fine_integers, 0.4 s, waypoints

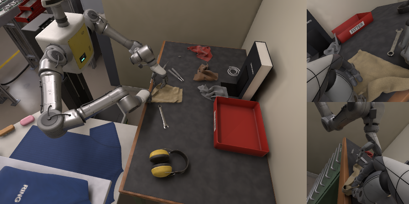R 587 -204 958, 10 31 -95, 31 89 32, 0, tips 18 47 132, 24 60 135, 7 57 133, -11 55 131. L 641 -60 965, -6 -10 -99, -98 19 4, 30, tips 15 -27 134, 25 -75 136, 6 -74 135, -11 -74 131. Base. Camera 788 -873 1820, -14 61 -78, 98 21 -1
58713,-20424,95786,5078,30052,4992,0,1818,4731,13220,2444,6001,13508,651,5653,13349,-1106,5454,13126,64119,-5962,96486,19294,-23440,589,3048,1474,-2747,13443,2535,-7460,13567,649,-7369,13523,-1120,-7399,13141,0,0,0

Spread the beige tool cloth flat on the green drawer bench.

58704,-20418,95798,5076,30052,4997,0,1813,5499,12919,2325,5348,13282,649,5665,13309,-1107,5447,13127,64538,-7691,96180,18232,-23067,-446,3692,1438,-2406,13439,2497,-7713,13536,638,-7775,13501,-1120,-7829,13142,2,-5,0
